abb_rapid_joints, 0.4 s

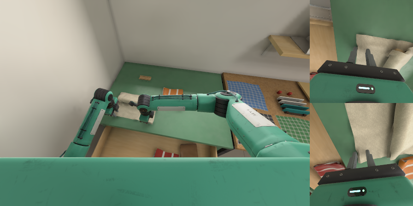R joints 60 11 -95 91 56 -81 9, 481 51 803, 6 -1 -100, 97 -25 6, 28. L joints 12 19 -15 101 22 -104 95, 530 267 803, 7 -2 -100, 97 -23 7, 28. Torso joints 724. Base. Head 0 55. Camera 127 1 1504, 57 0 -82, 0 -100 0
T_ROB_R: MoveAbsJ [59.6,11.1,-95.1,91.5,55.8,-81.0,9.5], vmax, fine, tool0;
T_ROB_R: g_MoveTo 27.8;
T_ROB_L: MoveAbsJ [12.4,19.2,-14.9,101.4,22.3,-103.5,95.0], vmax, fine, tool0;
T_ROB_L: g_MoveTo 27.7;
Set_torso [724.3];
Set_base [0.0,0.0,0.0];
Set_head [0.0,55.1];

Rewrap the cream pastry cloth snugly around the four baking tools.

T_ROB_R: MoveAbsJ [59.8,10.8,-95.8,90.6,57.2,-80.2,9.1], vmax, fine, tool0;
T_ROB_L: MoveAbsJ [13.0,18.9,-15.2,99.9,22.3,-104.6,95.1], vmax, fine, tool0;
Set_base [0.0,-0.1,0.0];
